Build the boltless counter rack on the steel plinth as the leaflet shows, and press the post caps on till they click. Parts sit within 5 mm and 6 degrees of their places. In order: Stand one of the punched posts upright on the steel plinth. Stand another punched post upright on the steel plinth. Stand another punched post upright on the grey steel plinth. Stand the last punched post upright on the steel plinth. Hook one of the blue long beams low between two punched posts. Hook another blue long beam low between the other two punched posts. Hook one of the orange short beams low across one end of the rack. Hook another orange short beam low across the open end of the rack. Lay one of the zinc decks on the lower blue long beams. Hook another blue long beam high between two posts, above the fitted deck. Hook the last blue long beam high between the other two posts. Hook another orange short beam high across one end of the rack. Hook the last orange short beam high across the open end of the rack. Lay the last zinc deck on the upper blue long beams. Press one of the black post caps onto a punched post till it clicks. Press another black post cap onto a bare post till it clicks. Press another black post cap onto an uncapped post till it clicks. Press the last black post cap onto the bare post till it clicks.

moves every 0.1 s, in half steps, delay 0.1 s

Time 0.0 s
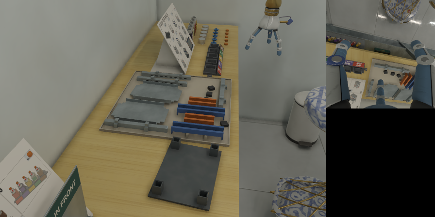C534 R616636585501600500453500412142t500418647i571541647m429541647e673542536

hold
R500498500t500506500i495497500m505497500
R500496500t500512500i490494500m510494500
R500496500i490494500m510494500
Rt500509499i491495499m509495499
Rt500506500i491495500m509495500
Rt500506500i490495500m510495500
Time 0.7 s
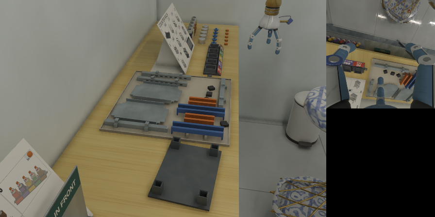C534 R616636585501600500453500412120t500432647i558534647m442534647e673542536

Rt500506500i490494500m510494500
R500496500t500507500i490494500m510494500
R500482500t500507500i490494500m510494500e500484500
R500466500t500508500i490494500m510494500e500466500
R500460500t500508500i490494500m510494500e500458500
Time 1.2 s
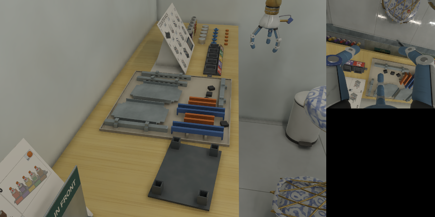C534 R616633585501600500453500412091t500442647i544525647m456525647e673538536

R500464500t500509500i490494500m510494500e499460502
R500474500t500509500i489494500m511494500e499472502
Rt500509500i489494500m511494500
Rt500512500i490494500m510494500
Rt500512500i495497500m505497500
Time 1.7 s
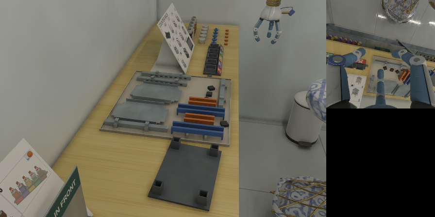C534 R616626585501600500453500412059t500455647i529517647m471517647e673532536

Rt500512500i497498500m503498500
Rt500506500i497498499m503498499
Rt500508497i487493495m513493495
Rt500501500i499500500m501500500 B503503502
Rt500502500i499500500m501500500 B508509507
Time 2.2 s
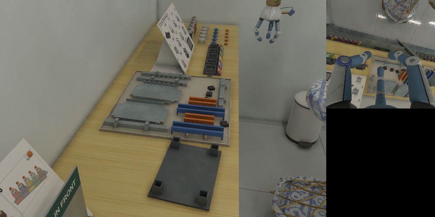C534 R616626585501600500453500412034t500470646i519511645m481511645e672532536

Rt500511497i491494496m509494496 B515517513
Rt500502501i504502501m496502501 B523525518
Rt500501501 B529532523
Rt500496502 B533539528
B537543532
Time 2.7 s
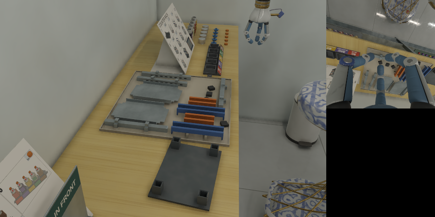C534 R595626573501600500459500409036t500473646i522513646m478513646e652532526

B540546534
B542548535
B541548535
B540546534
B537543531
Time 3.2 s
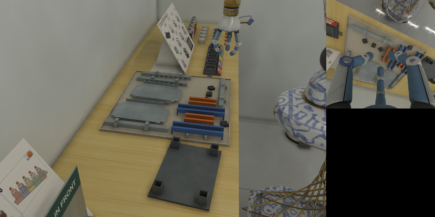C534 R557626545501600500471500404040t500472646i524514646m476514646e620532506

B533538527
B528532523
B522524518
B515516512
B507508506
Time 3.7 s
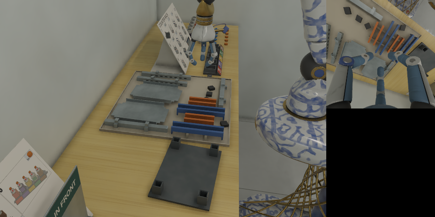C534 R533626522501600500480501402040t500472646i524514646m476514646e601532491

hold
hold
hold
hold
hold
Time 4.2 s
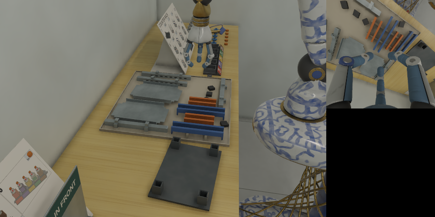C534 R532626521501600500480500402040t500472646i524514646m476514646e601532490

R517520519500510500500
R533544538500520500500
R545558550500524500500
R550562553500524500500
R541550544500518500500
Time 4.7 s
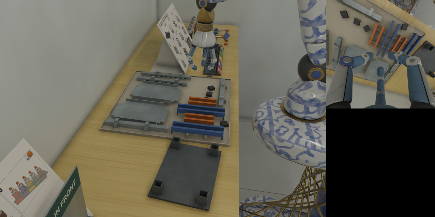C534 R540636529501600500467500406040t500472646i524514647m476514647e600533494

R529534532502512501500
R521524521502508501500
R521524521500508500500
R532538535500512500500
R545556550500518500500
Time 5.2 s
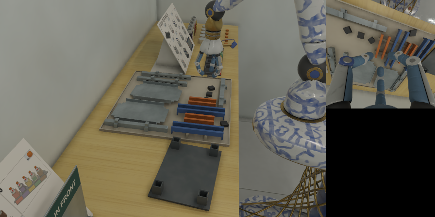C534 R548646538500600500457500410040t500472646i524514647m476514647e598534498

R552566558502520501500
R556570560502522501500
R558572563500524500500
R557570563500526500500
R548558552502526501500
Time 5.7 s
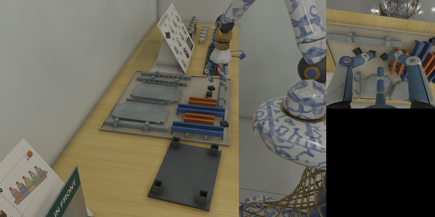C534 R562665554500600499439499421040t500472646i524514647m476514647e592541512

R536544540503520499500
R521524521503510499500
R507508508502504501500
hold
hold
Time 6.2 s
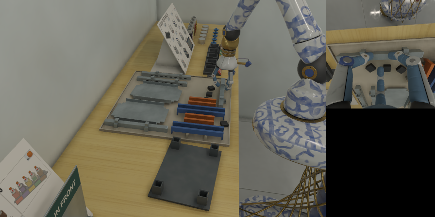C534 R569673561500600500429500429040t500472646i524514647m476514647e591544517

hold
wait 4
R498498499
hold
hold
hold
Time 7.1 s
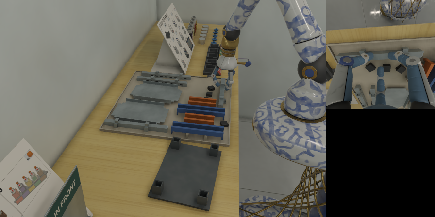C534 R569672561500600500430500429040t500472646i524514647m476514647e591544517

R499514497
R497528496
R496530498
R498526499
R500524500
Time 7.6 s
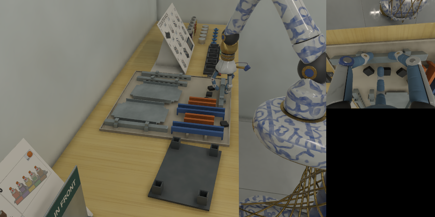C534 R568679560500600500430500429040t500472646i524514647m476514647e588547520

R500524500
R500514500
hold
hold
hold
R500500500m509495502
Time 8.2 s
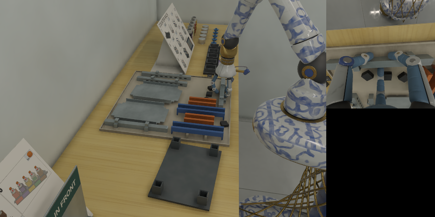C534 R568682560500600500430500429040t500472646i525514647m476514647e587549522

Rm517490493
Rm518490492
Rm518490490
Ri498501500m517490489
Rm517491489
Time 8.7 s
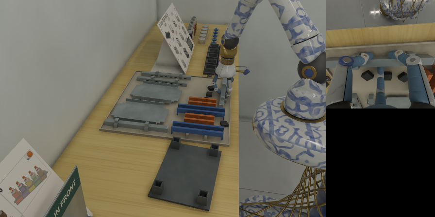C534 R568682560500600500429500429034t500471647i527512647m487507644e587549522

Ri496502500
Rt500502499
Rm514492491
Rt500503499i494503499
hold
hold
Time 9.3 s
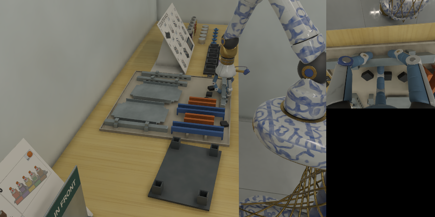C534 R568682560500600500429500429033t500470647i528511647m488507643e587549522

R500486500
R500470500
R499450497
R495436491
R482440465496500500500
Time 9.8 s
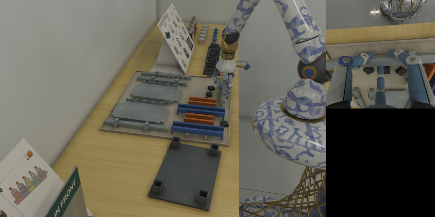C534 R568672559500600500429500429033t500470647i528511647m488507643e591543516

R466452433493500501500
R456464412491500500500
R452472402488500501500
R449476398486500502500e501486456
R450476401486498502500
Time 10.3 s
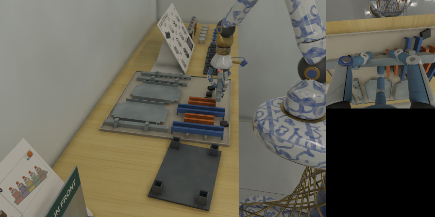C534 R556662536498600492429493430033t500470647i528511647m488507643e594537503

R448476400484498501500
R448474400481500502500
R450474401480500504500
R450476401478498505500
R448476400478498505500
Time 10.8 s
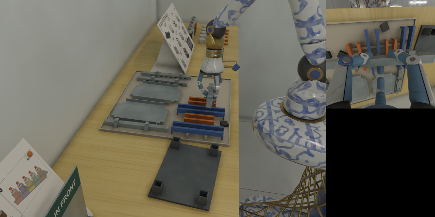C534 R542656509496597476430481431033t500470647i528511647m488507643e594536496

R448476400478500505500
R448476400476500504500
R449476402473500505500
R447476402471498506500
R447476402469498505500
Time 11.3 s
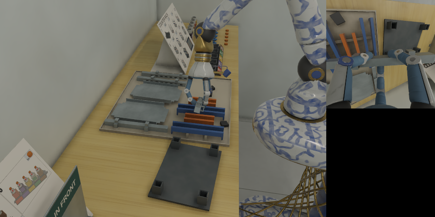C534 R528649481493589456432464437033t500470647i528511647m488507643e590537494

R449476402466500506500
R450476401466500506500
R449476402465500508500
R447476402462500506500
R447478403456498508500e447536513
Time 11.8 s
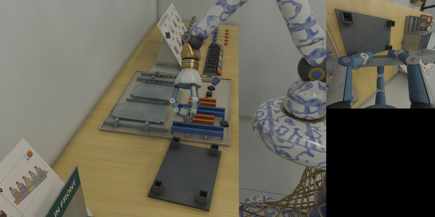C534 R514642453491571431434443451033t500470647i528511647m488507643e581542495

R448480404451498510500
R447480402444500511500
R447480403438500510500
R447480406433500510500
R449486407433500510500
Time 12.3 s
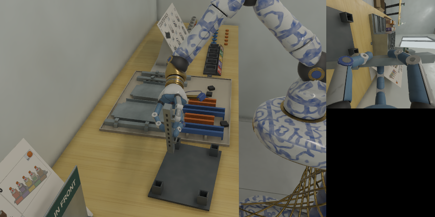C534 R500636425489526404440421485033t500470647i528511647m488507643e562560502

R461508433449502509500
R477530460468502507500
R490524484485502504500
hold
hold
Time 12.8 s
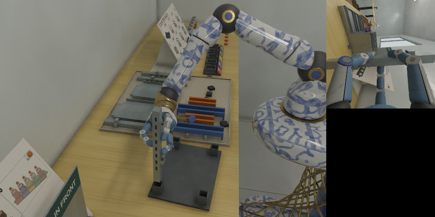C534 R494638415488501401444417506033t500470647i528511647m488507643e551578504

R500500500498502499500
R500500500
hold
hold
hold
R497508501500498500500
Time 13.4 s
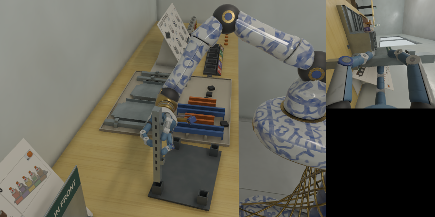C534 R494639415487500401444417507033t500470647i528511647m488507643e551579504

R497516501501496498500
R497518501
R498518499
R500520500
R500524500
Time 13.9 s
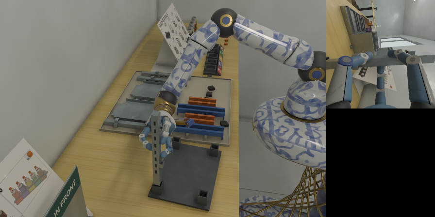C534 R494643415489500401443418506033t500470647i528511647m488507643e549583503

R500528500
R500528500
R502524501
R502518501
R500510500
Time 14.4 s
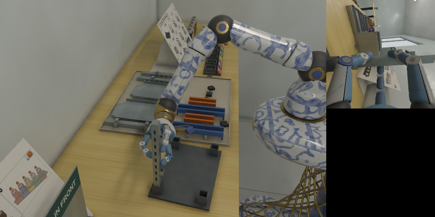C534 R494650415489500401443418506033t500470647i528511647m488507643e547588503

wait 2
Rt500501500i497501500m507496496
Rt500499500i499500500m500499500
Ri501501500m499500500
Rt500498500i501501500m499500500
Ri501501500m499500500
Ri501501500
R500500500
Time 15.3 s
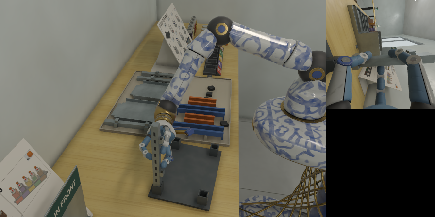C534 R494651415489500401443418506039t500468647i531512647m486509643e547589503

hold
Rm500500499
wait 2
R504500515
R509500533t500499499
R509500555504504495500
R506504576511512485500t500500499i498500500m498501501e524460529
R501510596520526472500t500502501i497501500m492505503e537434529
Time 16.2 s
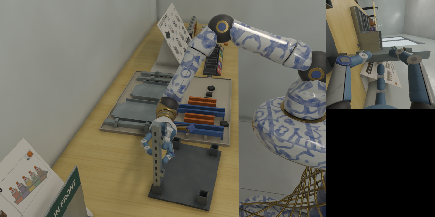C534 R495651424486503401441420506039t500467646i531512647m486509643e551584509

R499514608528536460500i496502499m490505503e550416524
R498514615530538457500m491505503e553416514
R497514614529538458500t500501500
R495516613527534462500i499501500m497502501
R495516613525532466500
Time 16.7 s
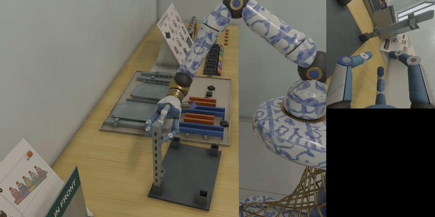C534 R494656454462536415418444513043t500469647i527514646m476514646e564564512

R495516613525530467500
R495516613524528469500
R492516614524528469500
R490518613522528468500
R491516611522530468500
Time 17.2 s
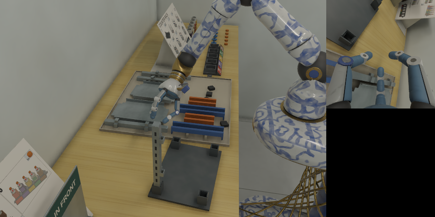C534 R493662486457565437410466527044t500470647i526515647m475515646e569557510

R491516611525530467500
R490518613525528467500e480508473
R490518613525530467500e470520470
R489518610526532464500
R489518610529534463500
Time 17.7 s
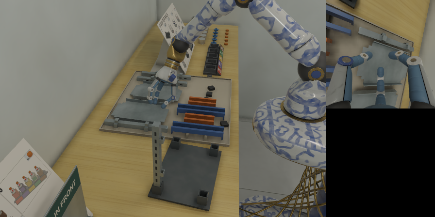C534 R492667518466587464413486547044t500470647i526515647m475515646e563561505

R489520610531538459500
R488520608531540457500
R487518591530534461500
R490514571525526470500
R494508539515516483500
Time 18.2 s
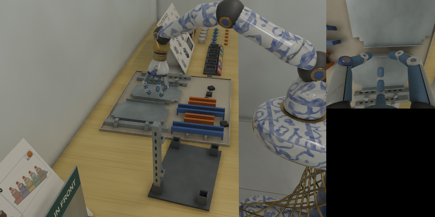C534 R490672547495600495430500572044t500470647i526515647m475515646e550579502

hold
R500502500503500499500
hold
hold
B500493500
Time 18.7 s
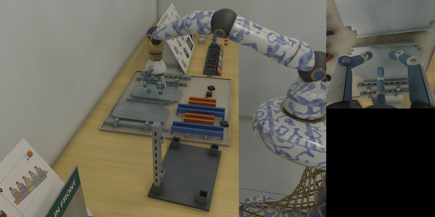C534 R490673551500600500434500575044t500470647i526515647m475515646e549582502

B501481500
B501469500
B501460500
B500454501
B500452500
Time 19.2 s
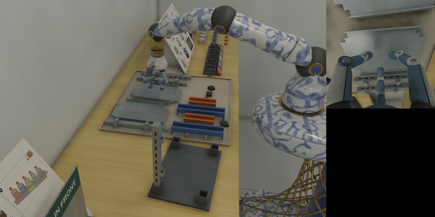C534 R493673565500600500434500575044t500470647i526515647m475515646e552582519

B501452500
B501458500
B501467500
B500479500
hold
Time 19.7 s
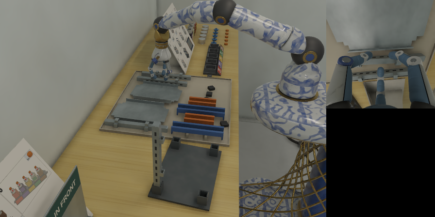C534 R497673587500600500434500575044t500470647i526515647m475515646e556582539

hold
hold
hold
hold
hold
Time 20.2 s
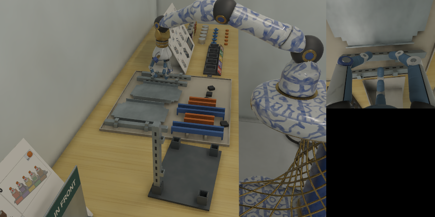C534 R497673588500600500434500575044t500470647i526515647m475515646e556582539

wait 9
R502500501
hold
hold
hold
R503512504501500498500t500503499i497498499m502498499
